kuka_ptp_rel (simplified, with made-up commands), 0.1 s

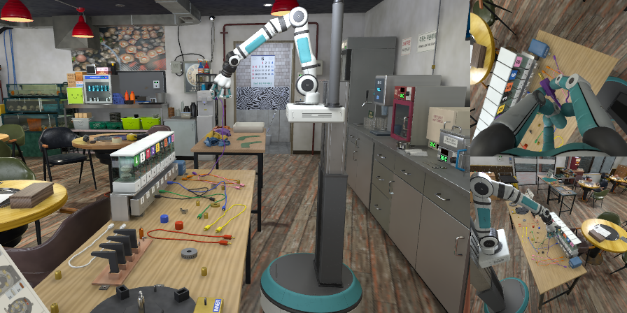R joints 1 3 123 -32 30 -125, 578 -72 1315, 44 -27 -85, -73 44 -52, 39, tips 0 28 100, 14 -2 144, 16 22 108, -16 22 109, -13 -2 143. Torso joints 919. Base. Camera 242 2069 1418, 10 -97 -21, -99 -10 -1

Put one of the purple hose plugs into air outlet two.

PTP_REL {A1 -0.07, A2 -1.15, A3 -1.21, A4 1.57, A5 2.12, A6 -1.86}
GRIP(38.7)
